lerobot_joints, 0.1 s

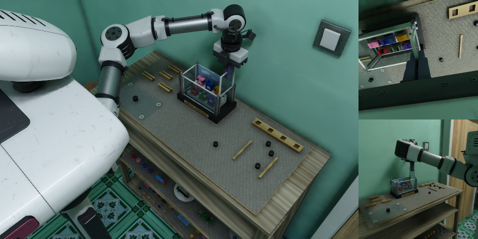R joints -45 108 83 89 -108 -97 -47, 778 -18 210, 0 0 -100, 1 -100 0, 3. Torso joints 607. Base. Camera 65 -507 946, 45 48 -75, 70 -72 -4
{"j1.pos": -44.8, "j2.pos": 107.9, "j3.pos": 83.4, "j4.pos": 89.1, "j5.pos": -107.7, "j6.pos": -96.6, "j7.pos": -46.7, "grip.pos": 3, "t1.pos": 606.7, "forward.pos": 0.0, "left.pos": 0.0, "turn_left.pos": 0.0}

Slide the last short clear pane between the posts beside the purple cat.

{"j1.pos": -45.2, "j2.pos": 107.1, "j3.pos": 85.4, "j4.pos": 90.5, "j5.pos": -107.0, "j6.pos": -94.4, "j7.pos": -47.0, "grip.pos": 0, "t1.pos": 605.6, "forward.pos": -0.2, "left.pos": -0.2, "turn_left.pos": 0.0}
